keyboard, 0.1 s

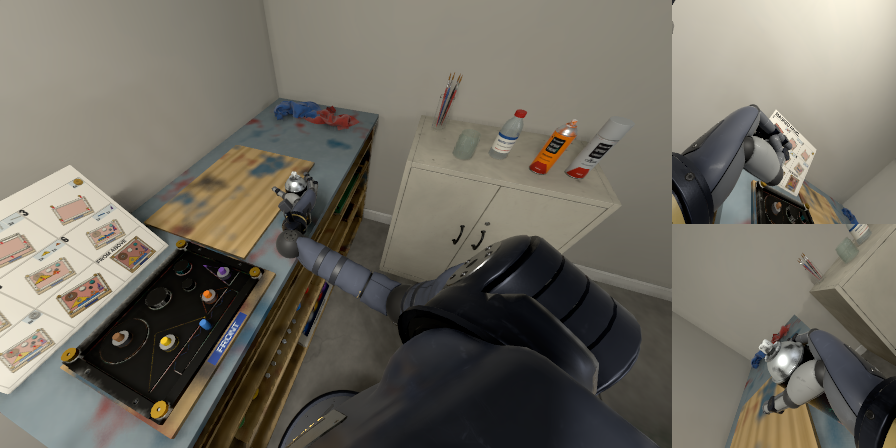R -136 481 584, -56 2 83, 83 -2 56, 92, tips 15 -7 124, 21 100 125, 4 100 126, -13 101 122, -27 101 104. L -484 361 -123, 1 -9 100, 97 24 1, 0, tips 21 -44 81, 17 -48 125, 6 -43 75, -10 -40 66, -22 -39 60. Base. Head -40 49. Camera 1498, 0 75 66, 100 0 0

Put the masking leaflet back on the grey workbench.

R> d3 s5 z2 thumb 0 -2 0 index 0 2 -1 middle 0 2 0 ring 0 2 0
